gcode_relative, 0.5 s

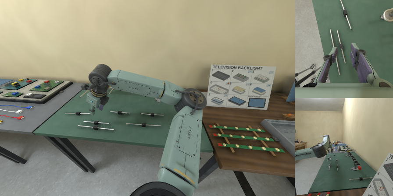R 552 389 122, 5 46 -89, 99 -10 0, 38. Base. Camera 240 21 501, 77 19 -61, 24 -97 0

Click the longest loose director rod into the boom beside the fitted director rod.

G91 G1 X-39.1 Y-5.7 Z-42.8 A0.2 B-0.2 C11.9 S38.3
